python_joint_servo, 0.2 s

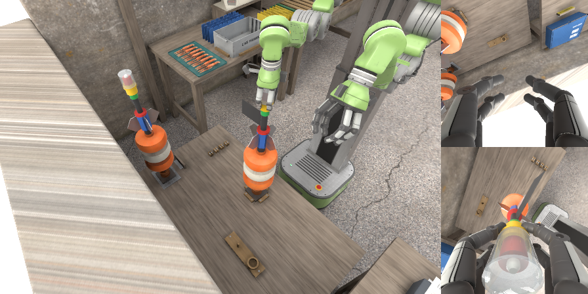R joints -19 59 41 16 115 154 -77, 648 1 634, 1 1 -100, -86 -51 -1, 24, tips 19 -21 145, 18 19 145, -18 17 144, -18 -18 144. L joints 6 25 70 45 49 -134 -70, 683 259 706, 56 6 -83, 32 91 27, 35, tips 18 26 147, 18 -25 147, -18 -25 146, -18 25 146. Torso joints 824. Base. Camera 1180 459 1235, -36 -52 -77, -78 62 -6
right.servo_j([-0.335, 1.022, 0.720, 0.283, 2.002, 2.694, -1.337])
right.gripper.move(0.024)
right.move_thumb(0.019, -0.021, 0.145)
right.move_index(0.018, 0.019, 0.145)
right.move_middle(-0.018, 0.017, 0.144)
right.move_ring(-0.018, -0.018, 0.144)
left.servo_j([0.100, 0.429, 1.224, 0.788, 0.861, -2.331, -1.220])
left.gripper.move(0.035)
left.move_thumb(0.018, 0.026, 0.147)
left.move_index(0.018, -0.025, 0.147)
left.move_middle(-0.018, -0.025, 0.146)
left.move_ring(-0.018, 0.025, 0.146)
torso.move(0.824)
base.move(0.000, 0.000, 0.000)

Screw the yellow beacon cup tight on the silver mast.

right.servo_j([-0.337, 1.010, 0.713, 0.314, 1.972, 2.722, -0.847])
right.gripper.move(0.009)
right.move_thumb(0.018, 0.001, 0.135)
right.move_index(0.018, -0.011, 0.129)
right.move_middle(-0.018, -0.011, 0.129)
right.move_ring(-0.018, 0.012, 0.129)
left.servo_j([0.099, 0.422, 1.225, 0.794, 0.859, -2.329, -1.221])
torso.move(0.826)
